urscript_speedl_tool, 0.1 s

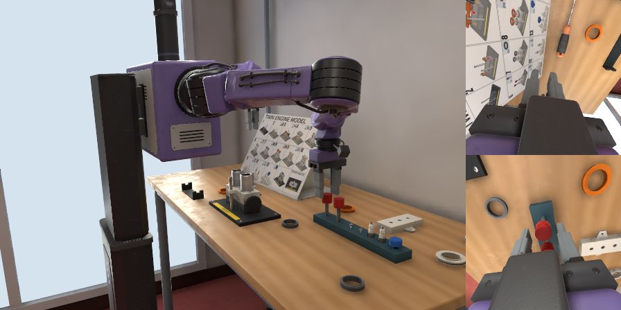R 254 321 1045, 0 100 0, 91 0 42, 45. L 70 185 1513, 0 100 0, -91 0 -40, 18. Base. Camera 416, -1 19 98, 100 4 0

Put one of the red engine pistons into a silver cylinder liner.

speedl(in_tool([0.000, 0.000, 0.000, 0.00, 0.00, 0.00]), a=5) # right
rq_move(242) # right
speedl(in_tool([0.000, 0.000, 0.000, 0.00, 0.00, 0.00]), a=5) # left
rq_move(207) # left
set_base([0.000, 0.000, 0.00])
